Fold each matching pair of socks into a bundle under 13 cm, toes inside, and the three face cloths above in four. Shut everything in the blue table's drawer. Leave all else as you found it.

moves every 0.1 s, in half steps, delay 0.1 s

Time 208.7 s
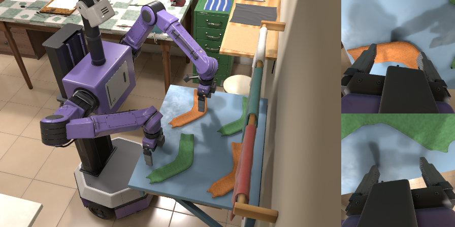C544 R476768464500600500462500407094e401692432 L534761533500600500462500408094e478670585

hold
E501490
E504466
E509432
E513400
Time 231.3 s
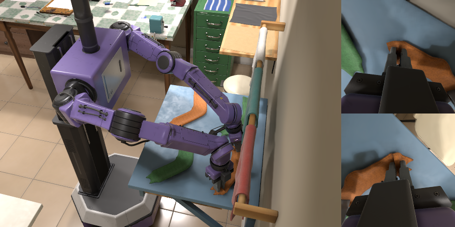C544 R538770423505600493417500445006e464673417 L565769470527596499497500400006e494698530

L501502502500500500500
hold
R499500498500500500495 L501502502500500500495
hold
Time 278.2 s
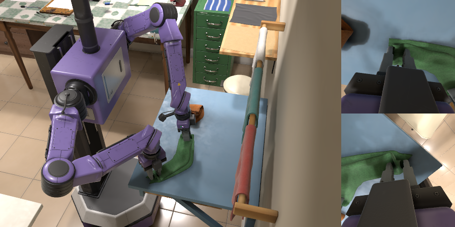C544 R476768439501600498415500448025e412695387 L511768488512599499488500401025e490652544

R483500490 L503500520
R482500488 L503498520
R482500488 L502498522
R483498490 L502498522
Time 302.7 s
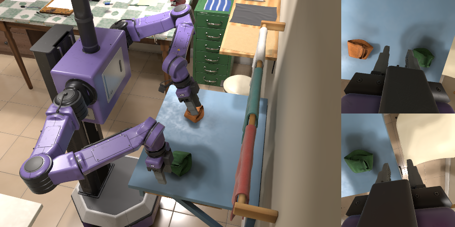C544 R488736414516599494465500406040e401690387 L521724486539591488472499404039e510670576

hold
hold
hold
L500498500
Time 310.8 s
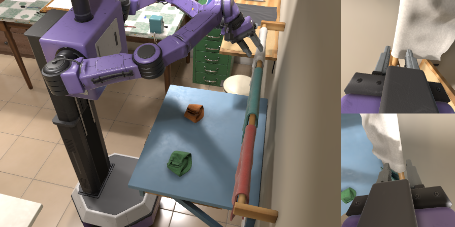C544 R576673506559579484577439479037e480649463 L584676550595519474482598505036e486667634

R502502499
hold
hold
L499500498
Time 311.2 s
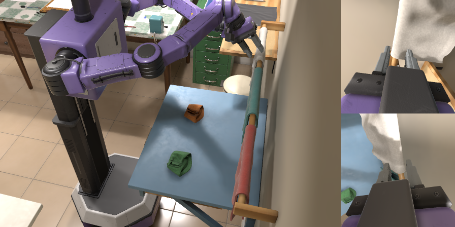C544 R576673506558580484577439479037e480649464 L584677550595513473488599503036e486671634

hold
hold
R502504499 L506500498501498502500
R506508498 L512500497501500504500
R508512498 L517500493502500508500
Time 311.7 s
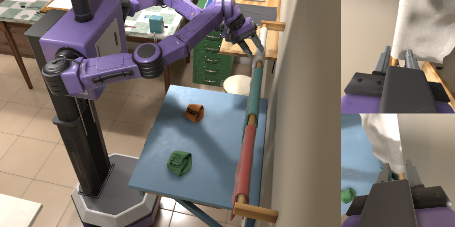C544 R576674506558580484577439479037e480649464 L585677549596513474487599503036e486671634

R510514497 L521502494503500510500
R512516497 L523502494503500510500
R511514495 L521500494503500510500
R510512497 L517502495502500508500
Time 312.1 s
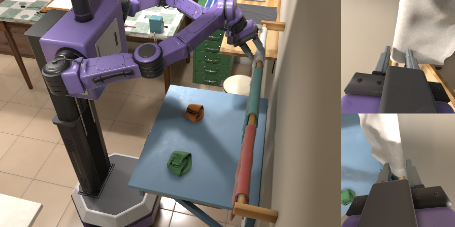C544 R578676505558580484577439479037e480650465 L589678548595519474482598505036e488671632

R508510498 L513500494502500506500
L509502495501500504500
hold
hold
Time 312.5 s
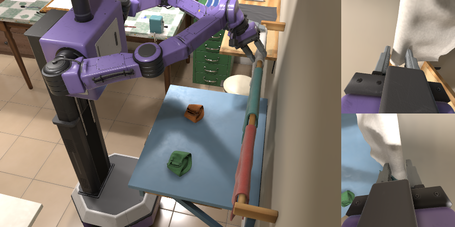C544 R579678505558580484577439479037e480650466 L591678547594522474478597506036e491670630

hold
hold
R500500500500500500497 L500498500500500500497
hold
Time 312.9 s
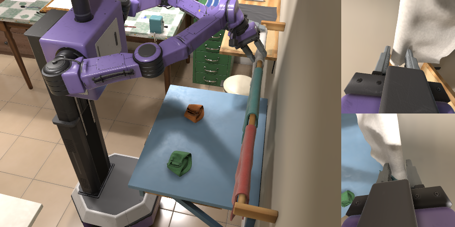C544 R579678505558580484577439479037e480650466 L591678547594523474478597506036e491670630

R500500500500500500497 L500500500500500500497
hold
R498500499500500500497 L498500501500500500497
hold
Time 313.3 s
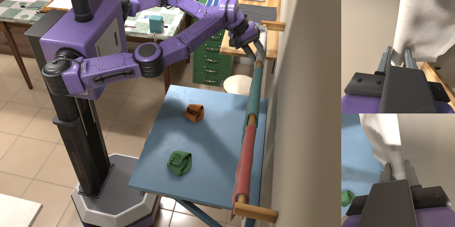C544 R580678505558580484577439479027e480650467 L591678547594523474478597506027e491670630

R499500498500500500497 L500498500500500500497
hold
R500500500500500500497 L500498500500500500497
hold
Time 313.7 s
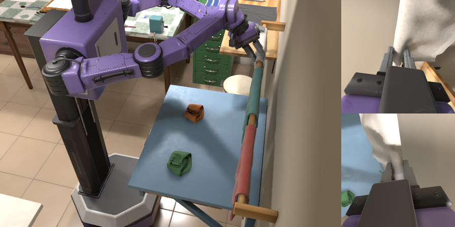C544 R580678505559580484577439479023e480651466 L591678548594523474478597506023e491670630

R498500501501500502497 L500498500500500500497
hold
hold
R498500501500500500500
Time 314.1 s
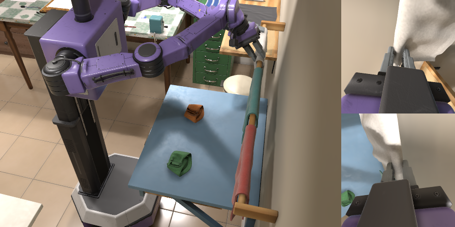C544 R580678505558580484577440479022e479650467 L591678548594523474477597506022e491670630

hold
hold
hold
hold
hold
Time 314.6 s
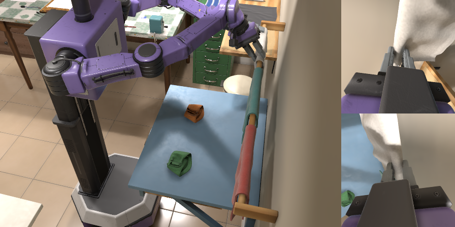C544 R580678505558580484577440479022e479650467 L591678548594523474477597506022e491670630

hold
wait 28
L498496501
R498498501
R496496501 L496496501
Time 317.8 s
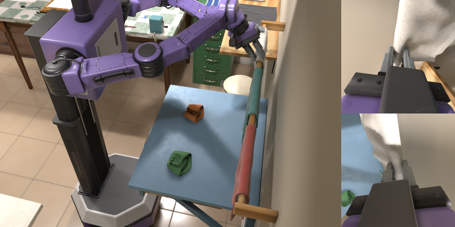C544 R579678505558580484577440479022e479650467 L591678548594524474477597506022e491670630

hold
R494494502 L494496502
L494496502499500498497
R494494502 L494496500
R496496499500500500497 L496496499499500498497
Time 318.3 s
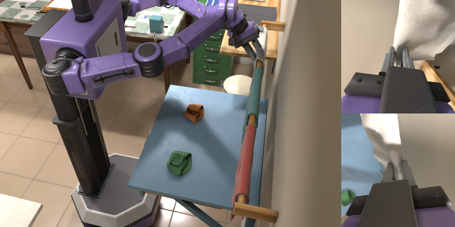C544 R579677505558580484577440479021e479650466 L590678548594523474478597506019e490670631

L498498499
R499498498500500500497 L498500501500500500497
R498498501 L496500501
R498498501500500500497 L496498501500500500497
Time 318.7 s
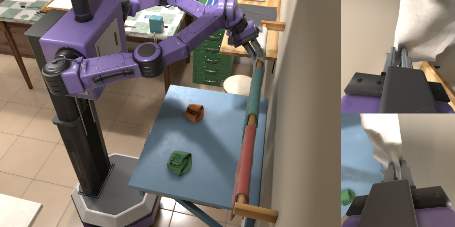C544 R578676505558580484577440479016e480650466 L589677548594523474478597506015e490670631

R498498501
R498498499500500500497 L498500499500500500497
R498496499e502508499 L496500499
R499498498500500500497e502506501 L498500499502500499497
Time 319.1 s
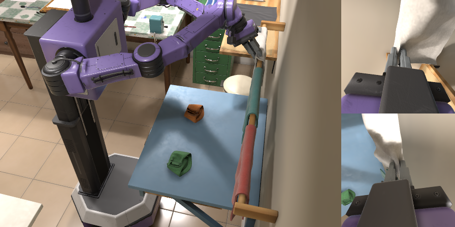C544 R578676505559580484577439479012e480650465 L589677548594523474478597505010e489670631

R500500500
R502502499501500502497 L502502499
hold
hold
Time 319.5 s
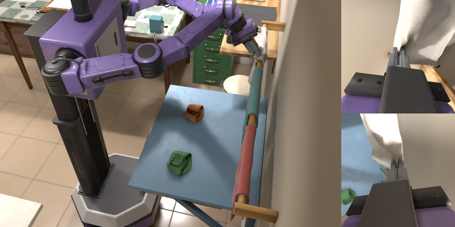C544 R577675505558580484577440479005e480650465 L588677548594523474478597506006e489669632

R502504499500500500500
hold
R502504499500500500507
hold
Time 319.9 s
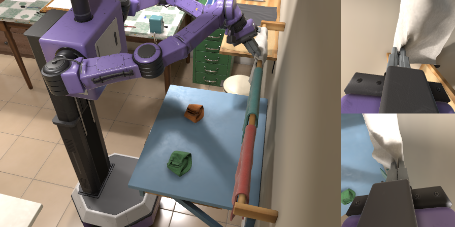C544 R577675505558580484577439479005e480650465 L588677548594523474478597506006e489669632

hold
hold
hold
hold
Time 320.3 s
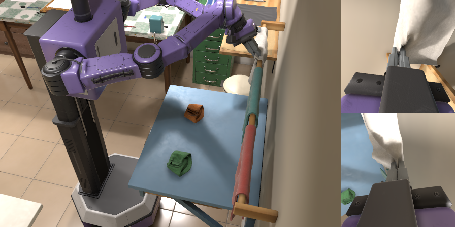C544 R577675505558580484577440479006e480650465 L588677548594523474478597506006e489669632

hold
hold
hold
hold
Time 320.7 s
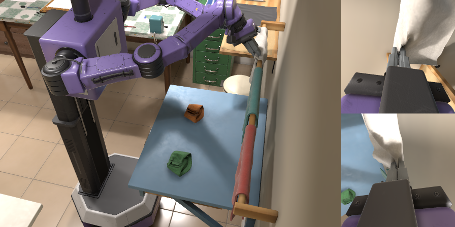C544 R577675505558580484577440479006e480650465 L588677548594523474478597506006e489669632

hold
R500496500500500500504 L500494500502500506497
R496490501 L498488501503500512500
R494482500 L497482503505500517500
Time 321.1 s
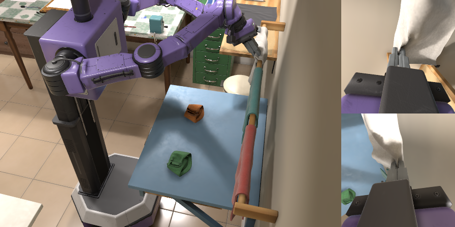C544 R577675505558580484577439479005e480650465 L588676548593524474477597507005e489669632

R490478501 L494476502505500519500
R488472501 L492470502506500521500
R486472502501500502500 L490468501505500524504
R487472504 L490468501506500523500
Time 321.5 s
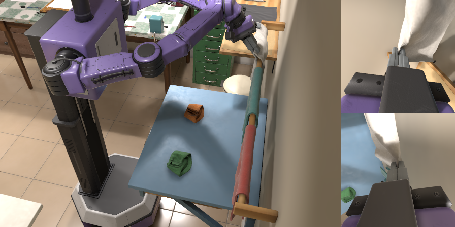C544 R576671506558580484577439479005e479648464 L587672549590536475466593510005e490666631

R487472504 L490470501506500523500e517484485
R487470504 L488468501506500521500e513488488
R484468502 L487466504506500521500
R482464503 L483462505506500521500
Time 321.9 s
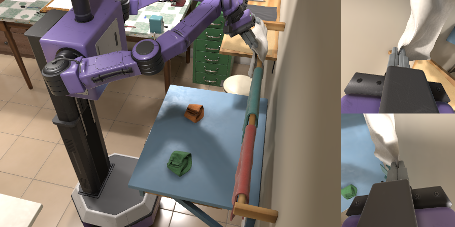C544 R573666506558580484577440479005e479646464 L585666549584549476453587513005e493663629

R480462503500502500500e499488502 L480460503506500521500
R481460505 L480458503506500521500
R479462506 L478458504505500519500
R479462506 L479460508505500519500
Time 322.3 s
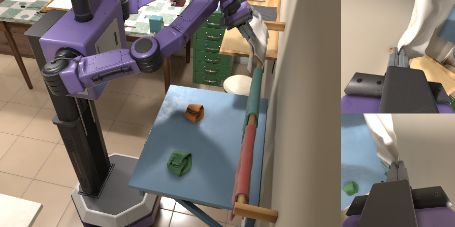C544 R570659507558580484577440478005e479643464 L582659550577560478442580516005e495659626

R476464505 L477462506505500519500
R476468505 L477466506505500517500
R474472505 L475470507504498515500
R474474505 L473476506504498513500
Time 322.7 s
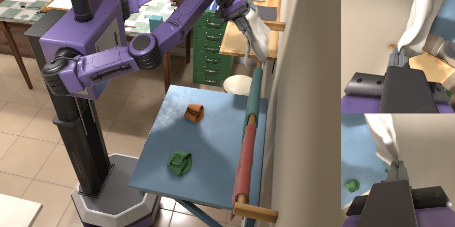C544 R566653508558580484577440478005e478640463 L578652551570568480434573518005e497654624

R471478506e499496488 L471480506504500513500e502488491
R469482507500500500500 L469482509504500513500
R465484510 L467484509504500513500
R465486508499500498500 L465484508503500512500
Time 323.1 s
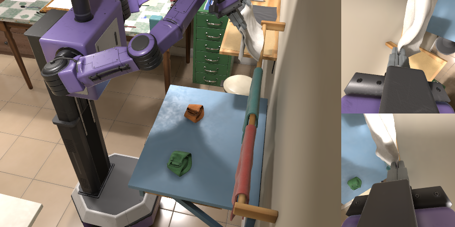C544 R561649509558580484577440478005e477639461 L573649553565574482428567519005e498651623

R465486508 L465486508503500510500
R469488507 L469488507502500508500
R476490505 L476490505502500508500
R486496502500500500500 L486494502
